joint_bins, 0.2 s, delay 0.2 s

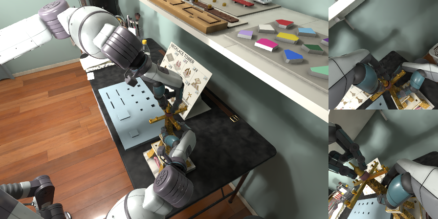R joints 43 27 26 112 82 -77 40, 680 -357 980, 17 94 -31, 98 -18 -1, 16, tips 22 38 153, 30 74 154, 6 76 154. L joints 135 -2 -86 88 68 -79 70, 680 -349 1087, 1 -1 -100, -92 38 -1, 0, tips 9 -47 153, 35 -69 155, 9 -56 87. Torso joints 362. Base. Camera 372 -719 1540, 44 57 -70, 78 -63 -2

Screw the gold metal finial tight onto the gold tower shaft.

128 128 128 128 128 128 128 4 128 128 128 128 128 128 128 128 128 128 128 128 128 128 128 128 10 133 132 128 123 124 128 128 128 128 128 128 128 128
